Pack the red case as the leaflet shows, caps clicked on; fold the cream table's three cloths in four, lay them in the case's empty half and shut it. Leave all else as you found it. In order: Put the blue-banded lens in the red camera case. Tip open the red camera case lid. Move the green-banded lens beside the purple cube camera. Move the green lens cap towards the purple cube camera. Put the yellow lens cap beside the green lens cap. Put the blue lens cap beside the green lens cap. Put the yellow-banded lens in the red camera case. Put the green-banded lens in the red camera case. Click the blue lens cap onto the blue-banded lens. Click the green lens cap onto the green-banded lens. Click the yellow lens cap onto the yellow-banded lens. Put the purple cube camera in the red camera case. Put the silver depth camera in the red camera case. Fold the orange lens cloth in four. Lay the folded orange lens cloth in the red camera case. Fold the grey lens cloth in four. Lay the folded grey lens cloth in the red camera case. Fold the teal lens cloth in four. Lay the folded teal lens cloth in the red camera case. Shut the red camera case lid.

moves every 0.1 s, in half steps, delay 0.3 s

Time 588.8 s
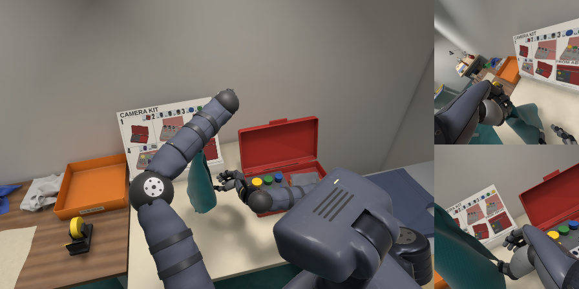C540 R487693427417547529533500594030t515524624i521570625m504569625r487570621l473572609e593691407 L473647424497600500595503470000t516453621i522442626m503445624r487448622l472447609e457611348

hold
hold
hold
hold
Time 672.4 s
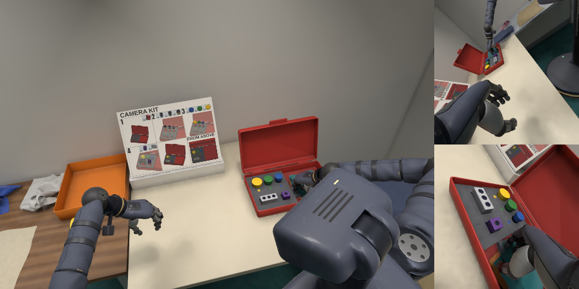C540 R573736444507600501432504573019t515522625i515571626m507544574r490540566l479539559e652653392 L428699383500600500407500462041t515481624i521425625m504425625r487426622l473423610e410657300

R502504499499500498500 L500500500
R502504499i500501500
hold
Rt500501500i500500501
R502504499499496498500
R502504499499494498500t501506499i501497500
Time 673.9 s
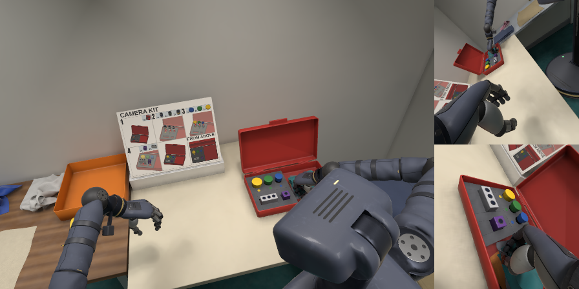C540 R574737444508600501425506565000t516541621i517556623m507544569r491540561l479540555e651653393 L428699383500600500407500462041t515481624i521425625m504425625r487426622l473423610e410657300

R501502497499488498500i495490495m500500497l500501498
Rt503505499i496497499m500500497r500501497l500501498
Rt505497503i497503502m500500497l500501498
Rt506489505i497510504m500501497r500501497l500501498
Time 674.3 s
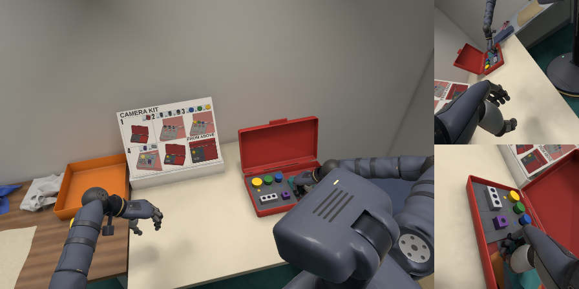C540 R574737444511599500419509558000t513550618i522547620m507544565r490540558l479540553e650652393 L428699383500600500407500462041t515481624i521425625m504425625r487426622l473423610e410657300

Rt506488505i497511504m500501501r499502501l500501501
Rm500500506r499501504l501499504
Rm500499508r500500506l501498506
Rm499499507r500499506l501498505
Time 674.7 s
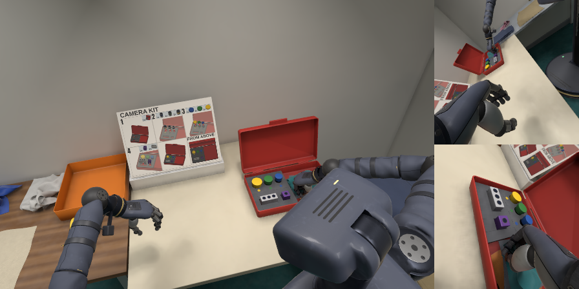C540 R574737444510599500418508556000t509547620i518550622m507545561r490541555l478541550e650652393 L428699383500600500407500462041t515481624i521425625m504425625r487426622l473423610e410657300

Rm499499505r500499504l500499504
Rr500499503
Rm500500502
R501498502
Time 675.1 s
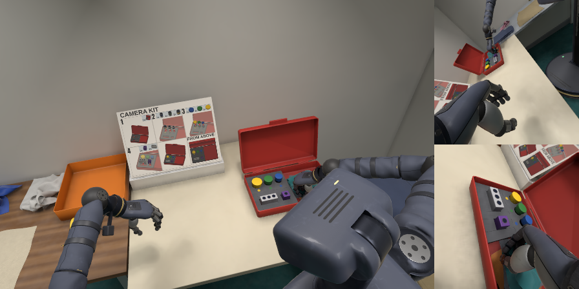C540 R574737444510599500418508556000t515537624i516555624m506544570r490541562l479539557e650652393 L428699383500600500407500462041t515481624i521425625m504425625r487426622l473423610e410657300

R501494502
R498488501m500500501
R498484501r500500501
R500484500i500502501
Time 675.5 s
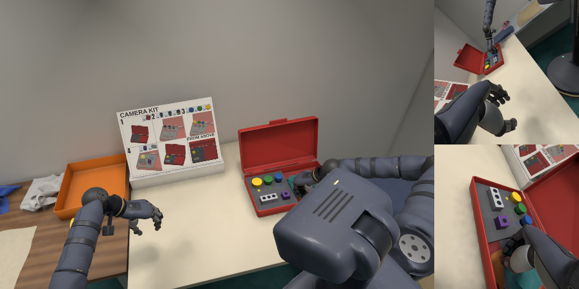C540 R574736444510599500418508556000t515537624i516557624m506543572r490540564l479539558e651652393 L428699383500600500407500462041t515481624i521425625m504425625r487426622l473423610e410657300

R500486500t500496501i500504501l500500501
R500488500t500490501i499508501m500500501r500500501
R500490500t500489500i499508500
R500490500t500493500
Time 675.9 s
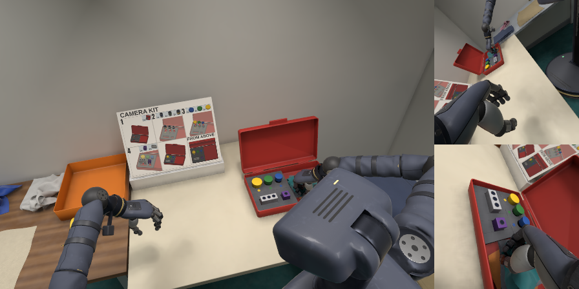C540 R574733444510599500418508556000t515537624i516559625m506543573r490540565l479539558e651651392 L428699383500600500407500462041t515481624i521425625m504425625r487426622l473423610e410657300

R500488500t500495500i500504500
R500488500
Ri500502500
hold
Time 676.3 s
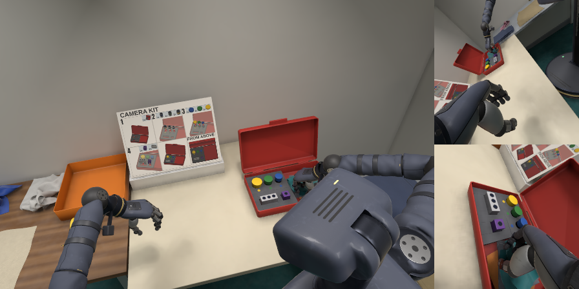C540 R574731444510599500418509556013t515527624i515567625m506543574r490540566l478539559e652651392 L428699383500600500407500462041t515481624i521425625m504425625r487426622l473423610e410657300

hold
hold
hold
hold
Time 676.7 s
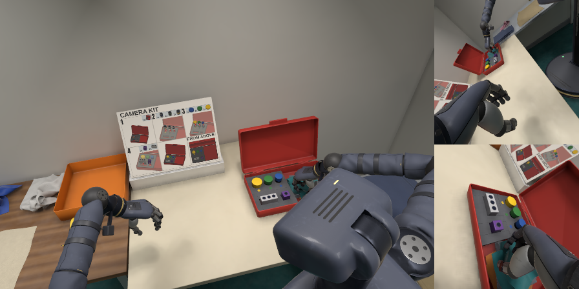C540 R574730444510599500418508556017t515524625i515569626m506543574r490540566l478539559e652651391 L428699383500600500407500462041t515481624i521425625m504425625r487426622l473423610e410657300

R500486500500504500500
R500470500500510504500
R504458503501518506500
R508452507504524507500
R511452517506528508500
R515458524507532510500
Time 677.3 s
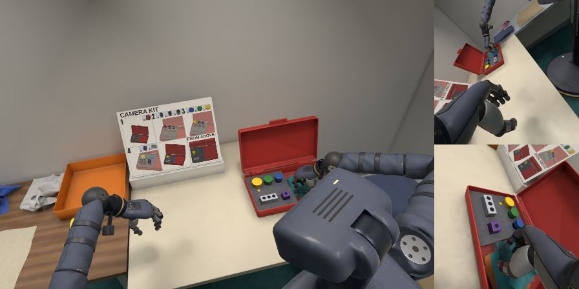C540 R574726444508600500421507560017t515524625i515569626m506543574r490540566l478539559e654650389 L428699383500600500407500462041t515481624i521425625m504425625r487426622l473423610e410657300

R516462525507532510500
R518464525506530508500
R516462525506530508500
R515462524506530508500
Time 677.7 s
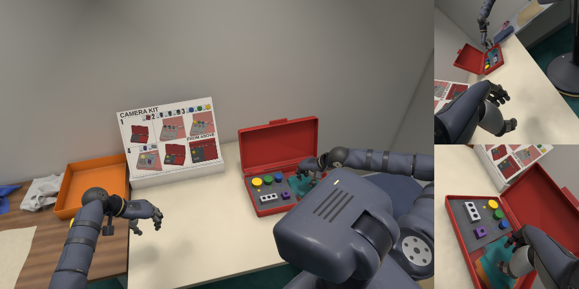C540 R576716448502600503436499577017t515524625i515569626m506543574r490540566l478539559e658650386 L428699383500600500407500462041t515481624i521425625m504425625r487426622l473423610e410657300

R512470518506524506500
R508482511505516504500
R503492505
hold
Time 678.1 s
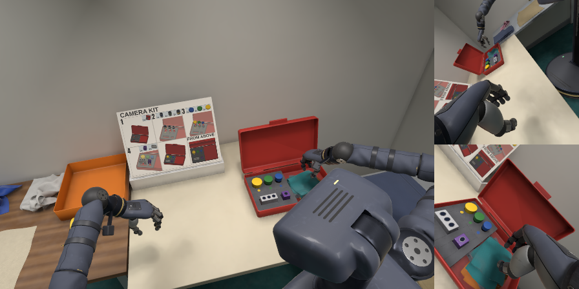C540 R579708453497600508454492588017t515524625i515569626m506543574r490540566l478539559e659650384 L428699383500600500407500462041t515481624i521425625m504425625r487426622l473423610e410657300

R500500500
hold
hold
Rt500496501i500505501m500500504r500500501
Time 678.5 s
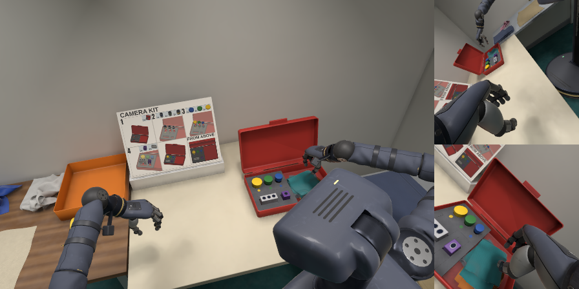C540 R580706455496599509459490590017t515524625i515569626m506543574r490540566l478539559e659650384 L428699383500600500407500462041t515481624i521425625m504425625r487426622l473423610e410657300

Rt500485502i500515502m499502520r500499514l501498505
Rt500473501i502528501m498522542r498511539l501501526
Rt500470498i503529498m497555545r495544553l497524546
Rt500478496i504520496m499553529r496567539l492560539
Ri504509497m500536508r499550517l492562517
Rm501518500r502527500l497538497
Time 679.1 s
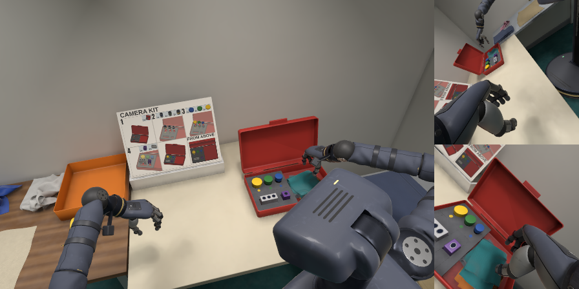C540 R580707455496599509459490590053t515504627i516592628m505553607r489542594l480537576e659650384 L428699383500600500407500462041t515481624i521425625m504425625r487426622l473423610e410657300

Rr502509498l500513494
Rm500506500l500506497
hold
Rl499505497
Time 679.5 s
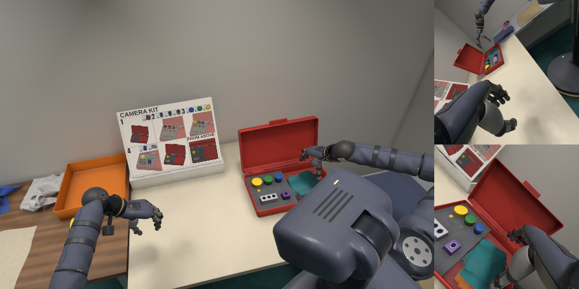C540 R580707455496599509458490590096t515488623i521601626m504603626r487603622l472598606e659650384 L428699383500600500407500462041t515481624i521425625m504425625r487426622l473423610e410657300

hold
hold
hold
hold
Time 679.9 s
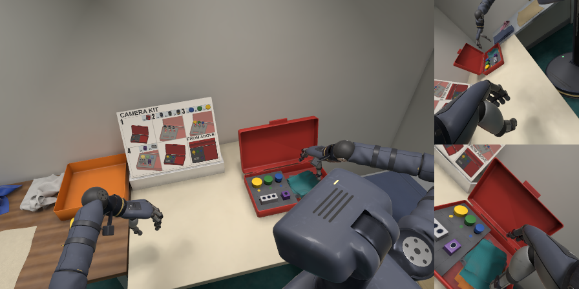C540 R580707455496599509458490590096t515488623i521601626m504606626r488606621l472603603e659650384 L428699383500600500407500462041t515481624i521425625m504425625r487426622l473423610e410657300

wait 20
R495484503500502500500t500501501i500503499m500498500r500499500l500502499
R492466506499504498500t500503501i500501500m500496500r500496500l499500500
R487452509497504499500l500499500
R483442511497504499500i500499500m500497500r500496500l500497502e483474516
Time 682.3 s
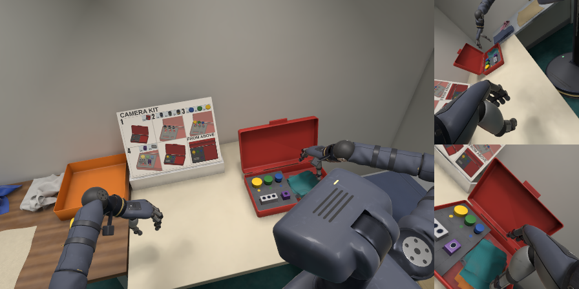C540 R580705455496599509459490591096t515488623i521601626m504606625r488606621l472602604e659650384 L428699383500600500407500462041t515481624i521425625m504425625r487426622l473423610e410657300

R484438513497506499500t500505502i500499500m500499500r500497500e480470518
R484438513497506499500t501515503i500494501m500497500r500496500l500497502
R482438512497506499500t500504500i500496500m500495500r500496500l500499501
R483438514496506497500t500500499i500496500r499495500l500498501
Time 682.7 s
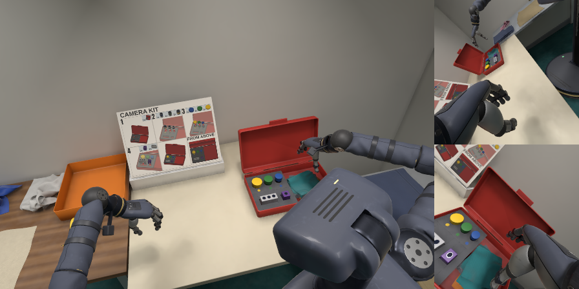C540 R577694457497600508462492592094t515492624i521601626m504602625r488601621l472600605e656645387 L428699383500600500407500462041t515481624i521425625m504425625r487426622l473423610e410657300

R482442517t500497498i500498499m500495500l500497501
R480446522497504499500t500502499i500497499m500495500r500495500l500496502
R477454528496506497500t500504500i500497500m500495500
R473460535495506498500t500506501m500498500r500495500l500497501e453464527
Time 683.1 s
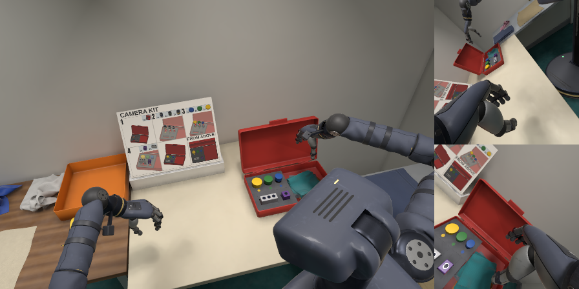C540 R573681460499600505466494594083t515497625i521595626m504597625r487596621l472596606e650640391 L428699383500600500407500462041t515481624i521425625m504425625r487426622l473423610e410657300

R470464541495504498500t500518501i500491501m500495500
R469466544495504498500t500504500i500496500m500495500r500495500l500497501
R469470544494506497500t500500499m500495500l500497501
R470468546494506497500t500499499i500498499m500495500r500495500l500495501
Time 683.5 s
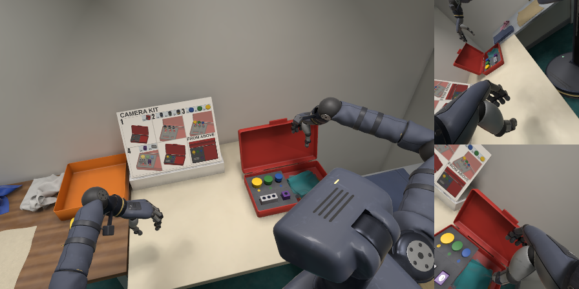C540 R568672467500600502469498595070t515506625i521591626m504592625r487590621l472591608e641633397 L428699383500600500407500462041t515481624i521425625m504425625r487426622l473423610e410657300

R470468546495504498500m500495500
R470472546495504498500t500504500i500496500m500495500r500495500l500496500
R473482546495506498500m500499500l500497500
R472490549495506498500t500511499i500493500m500497499r500495500l500496500
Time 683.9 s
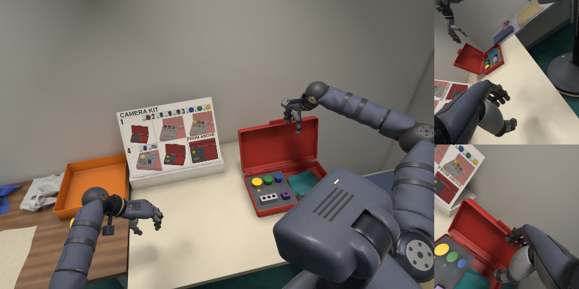C540 R562666476502600497473504596063t515508624i521587625m504586625r487586621l472587610e631629402 L428699383500600500407500462041t515481624i521425625m504425625r487426622l473423610e410657300

R474504553t500502500i500497500m500496500r500497500l500498500e427498521
R475514554497502499500t500504500i501495500m500495500r500495500l500497500
R476520556496504497500t500502500i501495500m500495500r500496500l500497500
R476520556496504497500t500504500i500495500m500495500r500496500l500497500
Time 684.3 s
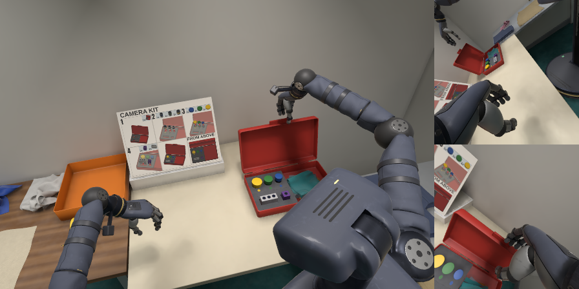C540 R556662486503600492476509597051t515515624i520581625m504582625r488581621l472582610e616627407 L428699383500600500407500462041t515481624i521425625m504425625r487426622l473423610e410657300

R481516544497504499500i500498500m500499500l500497500
R488512529t501514498i499493499m500496499
R496504514t500503500i500498500m500499500
Rt501512498i500492499m500495499
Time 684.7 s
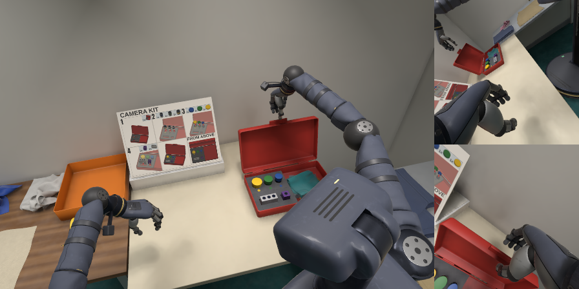C540 R550667498504599488478513597042t515518624i521576625m504576625r488576621l472578610e590632411 L428699383500600500407500462041t515481624i521425625m504425625r487426622l473423610e410657300

Rt499493501i500502501m499500501
hold
Rt499492501
R500500500i500502500m500501500
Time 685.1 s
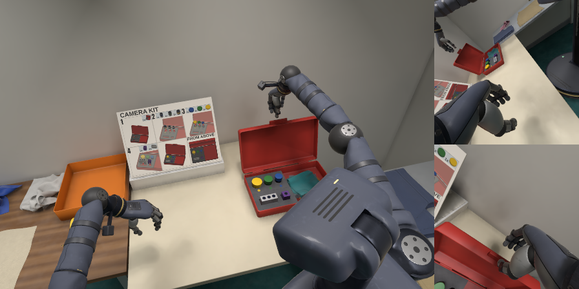C540 R549667500504599488479512597028t516528623i521570625m504572625r488575621l472577610e586633411 L428699383500600500407500462041t515481624i521425625m504425625r487426622l473423610e410657300

R502504499t500504500i500497500m500499500r500497500l500497500
R506514499t501510499i500493499m500497499
R508522498t500501500i500498500m500499500r500495500l500495500
R507526496t501511498i500493499m500495499
